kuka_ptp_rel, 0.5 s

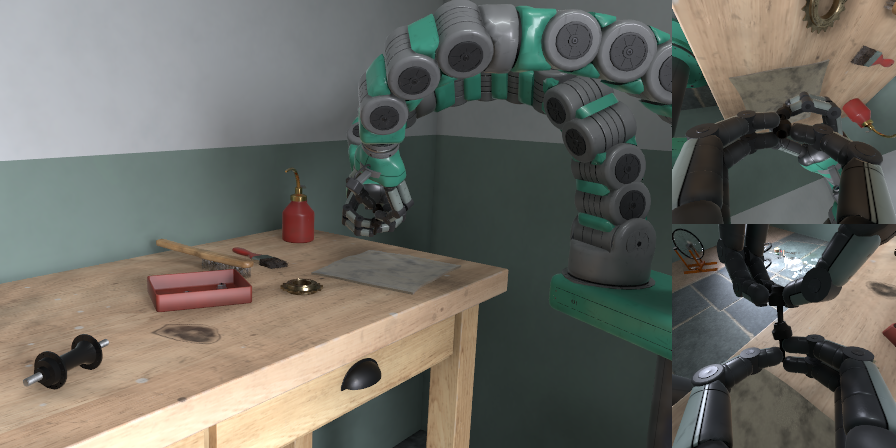R joints 6 8 31 23 -2 22 -12, 594 -244 110, 28 77 -57, 94 -34 0, 0, tips 0 -10 129, 12 7 130, -12 6 130. L joints -28 16 4 10 30 31 139, 601 -223 151, -26 -52 -81, 50 -79 35, 10, tips 0 15 129, 12 -12 130, -12 -12 131. Camera 1131 804 357, -39 -90 -20, -92 40 2

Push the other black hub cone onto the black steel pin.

L: PTP_REL {A1 -0.36, A2 0.08, A3 -0.17, A4 0.38, A5 0.26, A6 -0.61, A7 -0.39}
L: GRIP(0.0)
